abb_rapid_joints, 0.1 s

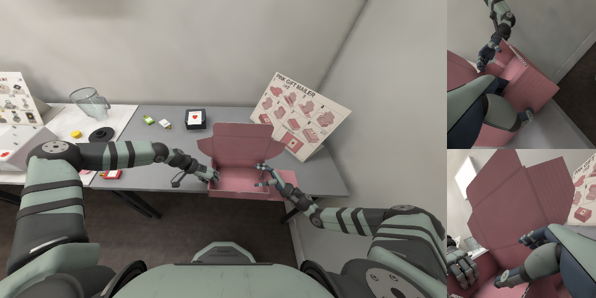R joints 57 60 55 101 -58 -19 -44, 428 -145 881, 9 99 -12, 95 -5 29, 68, tips 15 1 106, 17 79 107, 3 84 106, -8 85 102. L joints 96 39 57 104 22 -17 -115, 423 64 833, 0 -9 -100, 6 99 -9, 18, tips 14 -32 101, 17 -63 105, 3 -63 105, -11 -66 102. Torso joints 729. Base. Head 0 52. Camera 127 -2 1455, 61 0 -79, 0 -100 0
T_ROB_R: MoveAbsJ [57.4,60.1,55.2,101.1,-58.0,-18.5,-43.6], vmax, fine, tool0;
T_ROB_R: g_MoveTo 67.7;
T_ROB_R: Set_thumb [15.0,0.9,106.2];
T_ROB_R: Set_index [17.1,78.8,107.1];
T_ROB_R: Set_middle [3.4,83.5,105.6];
T_ROB_R: Set_ring [-8.5,85.1,102.1];
T_ROB_L: MoveAbsJ [95.6,38.8,56.5,104.3,22.0,-17.1,-115.1], vmax, fine, tool0;
T_ROB_L: g_MoveTo 18.3;
T_ROB_L: Set_thumb [13.9,-32.2,101.2];
T_ROB_L: Set_index [17.4,-62.8,105.0];
T_ROB_L: Set_middle [3.4,-63.4,104.9];
T_ROB_L: Set_ring [-10.7,-66.1,101.9];
Set_torso [729.1];
Set_base [0.0,0.0,0.0];
Set_head [0.0,52.0];

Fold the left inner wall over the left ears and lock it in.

T_ROB_R: MoveAbsJ [56.6,59.6,55.4,100.1,-58.6,-18.6,-42.7], vmax, fine, tool0;
T_ROB_R: g_MoveTo 73.2;
T_ROB_R: Set_thumb [12.9,-2.5,105.5];
T_ROB_R: Set_index [17.1,83.4,106.0];
T_ROB_R: Set_middle [3.4,84.2,105.6];
T_ROB_R: Set_ring [-10.8,84.8,102.3];
T_ROB_L: MoveAbsJ [93.2,41.8,56.5,102.8,18.4,-21.0,-117.8], vmax, fine, tool0;
T_ROB_L: g_MoveTo 0.0;
T_ROB_L: Set_thumb [13.9,-39.2,99.1];
T_ROB_L: Set_index [17.4,-50.1,102.9];
T_ROB_L: Set_middle [3.3,-54.7,103.8];
T_ROB_L: Set_ring [-10.7,-63.3,101.9];
Set_base [0.0,0.1,0.0];
